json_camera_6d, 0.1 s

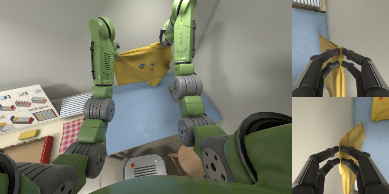R 113 -344 653, -14 0 99, 20 98 3, 0, tips 18 -9 145, 18 6 144, -18 8 144, -18 -8 145. L -199 -253 648, -14 0 99, -21 -98 -3, 1, tips 19 10 145, 18 -8 144, -18 -8 144, -18 9 145. Base. Head -8 56. Camera 1596, 0 -56 -83
{"right": {"position": [0.113, -0.344, 0.653], "rotation": [0.971, -0.200, 0.133, 0.198, 0.980, 0.027], "gripper": 0.000, "thumb": [0.018, -0.009, 0.145], "index": [0.018, 0.006, 0.144], "middle": [-0.018, 0.008, 0.144], "ring": [-0.018, -0.008, 0.145]}, "left": {"position": [-0.199, -0.253, 0.648], "rotation": [-0.969, 0.207, -0.133, -0.205, -0.978, -0.025], "gripper": 0.001, "thumb": [0.019, 0.010, 0.145], "index": [0.018, -0.008, 0.144], "middle": [-0.018, -0.008, 0.144], "ring": [-0.018, 0.009, 0.145]}, "base": [0.000, 0.000, 0.000], "head": [-0.140, 0.978]}

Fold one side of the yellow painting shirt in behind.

{"right": {"position": [0.117, -0.322, 0.657], "rotation": [0.971, -0.201, 0.132, 0.203, 0.979, -0.001], "gripper": 0.000, "thumb": [0.019, 0.014, 0.132], "index": [0.018, -0.024, 0.124], "middle": [-0.018, -0.024, 0.124], "ring": [-0.018, 0.024, 0.124]}, "left": {"position": [-0.195, -0.231, 0.652], "rotation": [-0.971, 0.196, -0.134, -0.198, -0.980, 0.002], "gripper": 0.000, "thumb": [0.018, -0.014, 0.131], "index": [0.018, 0.025, 0.124], "middle": [-0.018, 0.023, 0.124], "ring": [-0.018, -0.025, 0.123]}, "base": [0.000, 0.000, 0.000], "head": [-0.143, 0.978]}
